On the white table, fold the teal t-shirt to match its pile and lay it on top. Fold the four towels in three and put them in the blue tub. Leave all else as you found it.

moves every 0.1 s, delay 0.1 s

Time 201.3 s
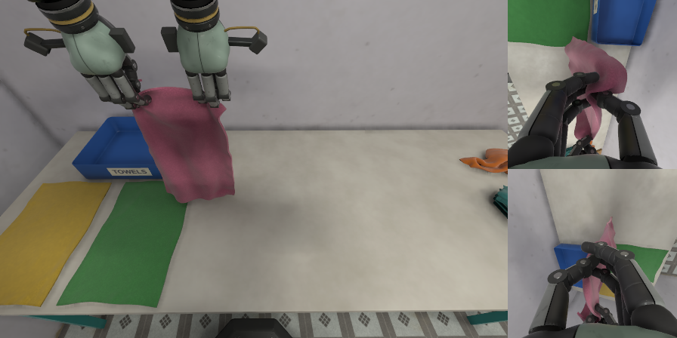C548 R485553354500594534501534406000t500502640i523494641m500512648r477500644e550483290 L444553353500594535500465594000t500504642i523501642m500486647r477496644e393492275 E500548

hold
hold
hold
L500499499
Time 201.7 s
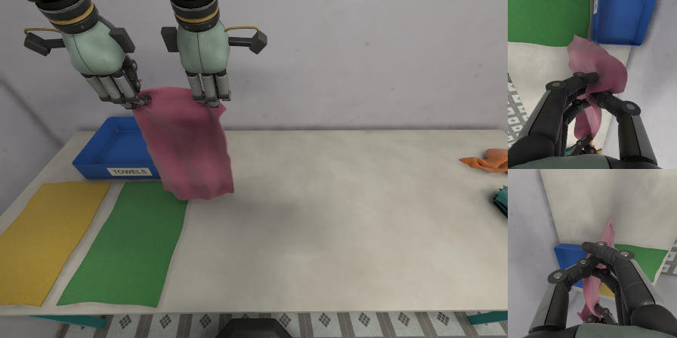C548 R485553354500594534501534406000t500502640i523494641m500512648r477500644e550483290 L444553353500594535500465594000t500504642i523501642m500486647r477496644e393492275 E500548

hold
hold
hold
hold
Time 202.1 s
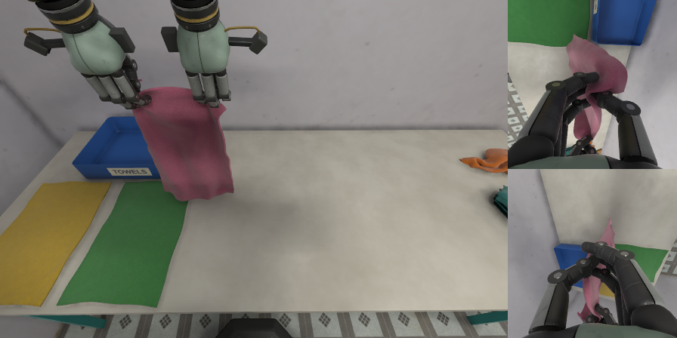C548 R485553354500594534501534406000t500502640i523494641m500512648r477500644e550483290 L444553354500594535500465594000t500504642i523501642m500486647r477496644e393492275 E500548

hold
hold
hold
hold
